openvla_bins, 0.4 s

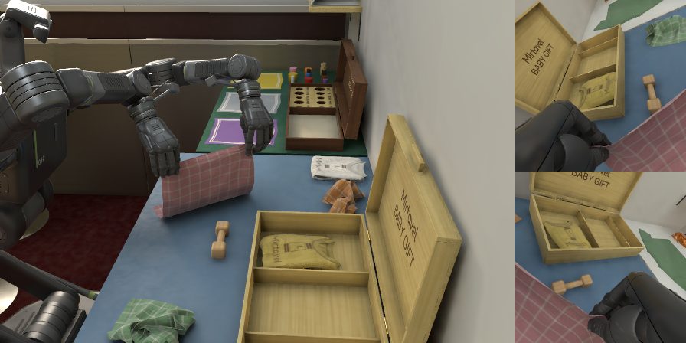R -213 -4 1258, 9 85 52, 60 37 -71, 0, tips 18 43 125, 22 53 126, 4 46 123, -13 47 122, -27 49 109. L -21 -59 1356, -7 89 44, -39 -43 81, 0, tips 14 -46 123, 21 -52 126, 3 -46 125, -13 -47 121, -28 -49 109. Base. Camera 1561, -1 -88 -47

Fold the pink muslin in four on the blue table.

140 156 121 128 128 128 0 128 128 128 128 128 128 128 128 128 128 128 128 128 128 128 140 156 121 128 128 128 0 128 128 128 128 128 128 128 128 128 128 128 128 128 128 128 128 128 128
